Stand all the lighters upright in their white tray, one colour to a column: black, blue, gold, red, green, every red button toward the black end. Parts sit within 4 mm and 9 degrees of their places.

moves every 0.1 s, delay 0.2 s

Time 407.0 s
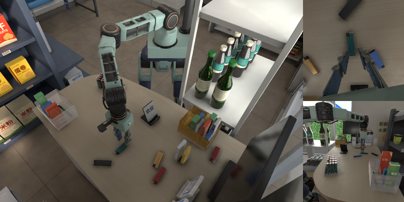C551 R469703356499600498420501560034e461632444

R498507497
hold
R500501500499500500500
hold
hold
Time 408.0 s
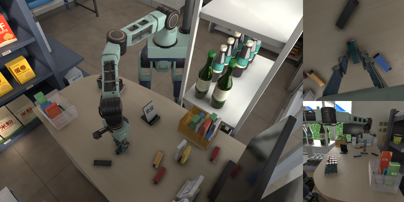C551 R467708353499600500425500566034e464635441

R500506500500500500480
R500503500
hold
hold
hold
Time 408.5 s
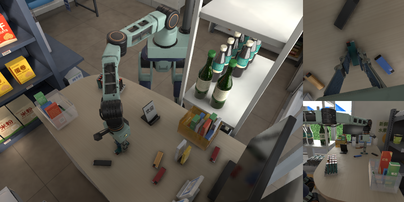C551 R467711353499600500425499567023e464636441

hold
R500499500
R500492500
R500484500500497500500
R501484501500483500500e499495502
R501488503500467500500e497498503
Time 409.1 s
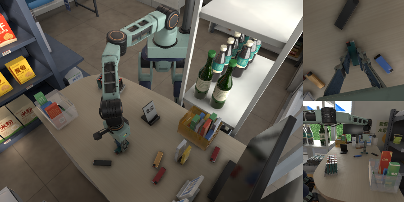C551 R467707353499600499424500565022e464634441

R501494503500459500500e497498503
R502498503501458500500e499500502
R502500504501459500500
R502501504500458500500
R501500504500458500500e496502504
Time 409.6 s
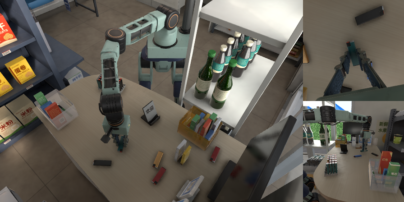C551 R468704355499600500400499499022e463633442

R501500504500458500500e496504503
R502501503500458500500e497502502
R502501503500458500500
R502501504500458500500e497501502
R502500503500458500500e497503503
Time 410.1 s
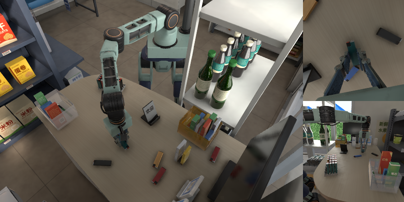C551 R469704357499600500432499427022e461634444

R502500503500457500500
R502501504500458500500
R502500504500458500500e497502502
R502500504500458500500e497503502
R502501503500458500500e498502501
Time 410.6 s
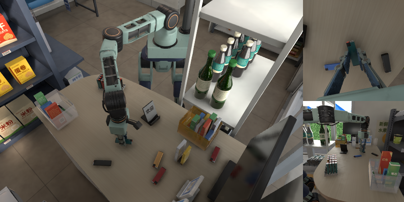C551 R470704359499600499505499400022e459635446

R501501503500458500500
R501505503500461500500e497505503
R502508503500465500500e497507503
R501510502500479500500
R500510501500493500500
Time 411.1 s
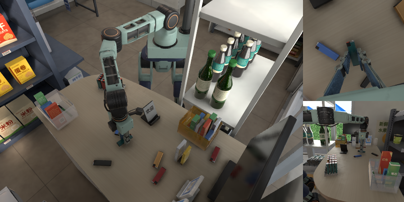C551 R471707361499600499572501431022e458637447

R500509500
R500507500500500500511
hold
hold
hold
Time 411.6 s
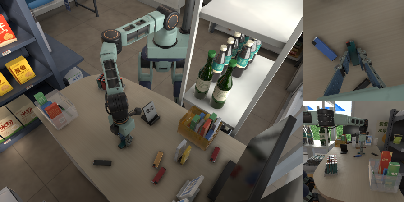C551 R471711361499600499577501436034e458638448

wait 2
R501491499
R506483496500499500500
R526484485500494500500
R547491473500489500500e532500470
R558495467500487500500e543502463
